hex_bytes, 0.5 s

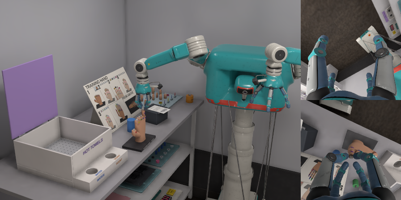R -35 730 1812, 2 100 0, -76 2 -65, 20, tips 0 -17 123, 17 0 123, 0 17 123, -17 0 123. L 495 572 1451, 0 100 0, -93 0 36, 126, tips 0 73 123, 73 0 123, 0 -73 123, -73 0 123. Base. Camera 921, 0 36 93, 100 0 0

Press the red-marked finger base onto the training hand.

5894C35DA7F87F4693D75800800800800800800800800800800800800800800800800800800000800800800800800800800800800800800800800800800
